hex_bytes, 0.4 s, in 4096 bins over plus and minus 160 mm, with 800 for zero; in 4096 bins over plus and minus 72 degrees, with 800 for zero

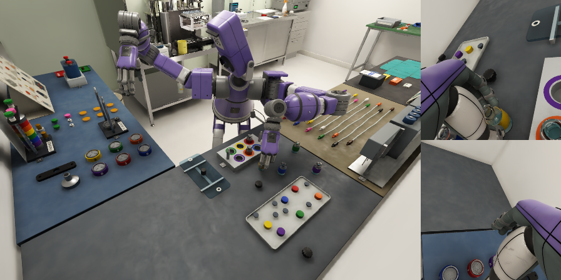R -281 365 760, 0 100 0, -5 0 -100, 96, tips 15 -12 123, 21 106 124, 4 106 125, -13 107 122. L 224 632 616, 0 100 0, 17 0 99, 28, tips 15 -26 125, 23 -68 125, 7 -69 125, -10 -40 66. Base. Camera 672, 1 64 77, 100 -1 0

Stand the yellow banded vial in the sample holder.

800800800800800800000800800800800800800800800800800800800800800800800800800E9080D75D7D17F685B7E97F38557DD8008007D8800800800
